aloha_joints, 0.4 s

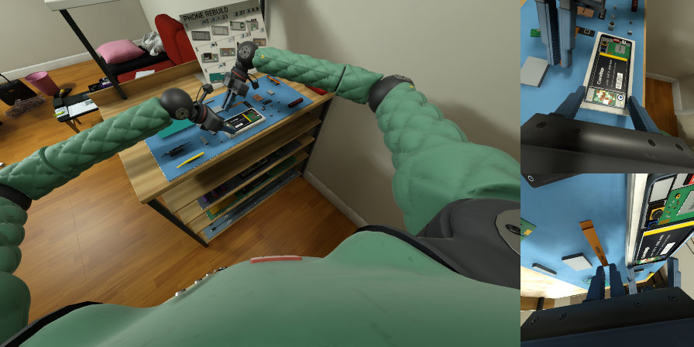R joints 74 36 -77 93 -68 75 -64, 785 -27 50, -27 58 -77, -91 -42 0, 10. L joints 62 42 -70 122 65 -58 10, 684 -19 39, 28 -62 -73, -91 -41 0, 75. Torso joints 579. Base. Camera 131 -17 505, 54 -13 -83, -24 -97 0
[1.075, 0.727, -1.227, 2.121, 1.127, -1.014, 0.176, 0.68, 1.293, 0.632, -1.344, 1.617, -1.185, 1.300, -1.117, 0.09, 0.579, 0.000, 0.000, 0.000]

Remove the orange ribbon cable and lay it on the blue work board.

[1.074, 0.725, -1.235, 2.116, 1.124, -1.021, 0.173, 0.63, 1.267, 0.628, -1.352, 1.603, -1.204, 1.282, -1.139, 0.07, 0.578, 0.000, 0.000, 0.000]
